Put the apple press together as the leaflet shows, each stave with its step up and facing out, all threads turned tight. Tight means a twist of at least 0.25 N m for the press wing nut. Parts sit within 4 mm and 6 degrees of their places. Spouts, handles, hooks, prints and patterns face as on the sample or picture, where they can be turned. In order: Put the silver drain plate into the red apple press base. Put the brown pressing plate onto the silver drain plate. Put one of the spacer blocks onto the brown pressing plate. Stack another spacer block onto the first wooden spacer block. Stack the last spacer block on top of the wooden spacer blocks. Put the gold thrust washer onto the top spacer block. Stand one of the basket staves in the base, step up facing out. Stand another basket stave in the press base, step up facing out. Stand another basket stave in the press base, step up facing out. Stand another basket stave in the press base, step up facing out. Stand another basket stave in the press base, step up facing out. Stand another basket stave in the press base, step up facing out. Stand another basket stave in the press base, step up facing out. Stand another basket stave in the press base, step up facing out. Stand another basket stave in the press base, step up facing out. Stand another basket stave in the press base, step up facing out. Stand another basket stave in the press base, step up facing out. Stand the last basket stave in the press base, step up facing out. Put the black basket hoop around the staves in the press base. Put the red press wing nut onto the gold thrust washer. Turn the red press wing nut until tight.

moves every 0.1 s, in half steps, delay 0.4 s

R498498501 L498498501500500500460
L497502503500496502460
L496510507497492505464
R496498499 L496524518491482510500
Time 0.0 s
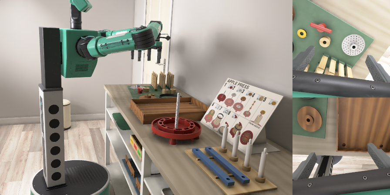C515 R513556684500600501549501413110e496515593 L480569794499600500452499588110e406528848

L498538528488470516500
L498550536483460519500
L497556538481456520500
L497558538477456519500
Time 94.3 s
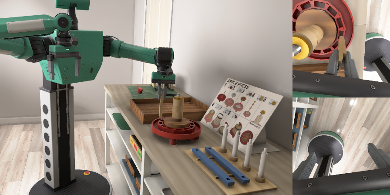C515 R419556524501600501437501423110e328515507 L522589569499600501400499496013e527547662

L499498504
hold
hold
L501498506
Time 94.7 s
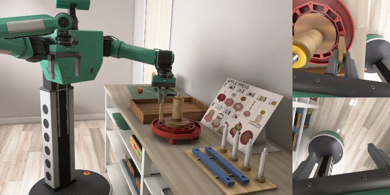C515 R419555524501600500437501423110e327515507 L523592569499600500400499496013e526549661

L502498509
hold
L501498504
hold
hold
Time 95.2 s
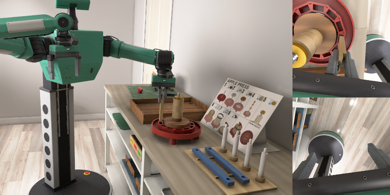C515 R419556524501600501437501423110e327515507 L523592569499600500400499496013e527549661

L500506500
L499512498500502500500
L498516500
L500518502
L500522502
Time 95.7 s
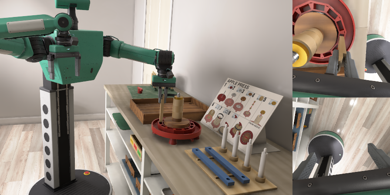C515 R419556524501600501437501423110e327515507 L523592569499600500400499496013e527549662

L499526504
L499522504
L499514504
hold
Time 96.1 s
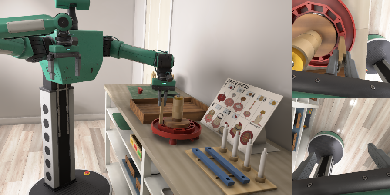C515 R419556524501600501437501423110e327515507 L523596569499600500400499497013e526550661

L500502502
hold
hold
L500498502
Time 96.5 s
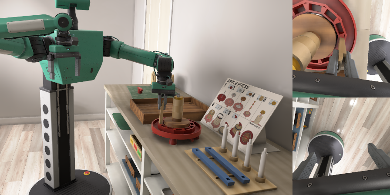C515 R419555524501600500437501423110e327515507 L523600569499600500400499497013e526552662

hold
hold
L499498504
L499498504500500500527
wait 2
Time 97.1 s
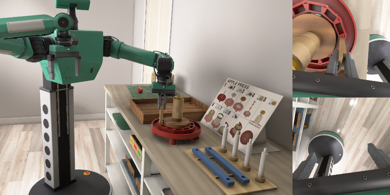C515 R419556524500600501437501423110e328515507 L523600568499600500400499497013e526552661

hold
hold
hold
hold
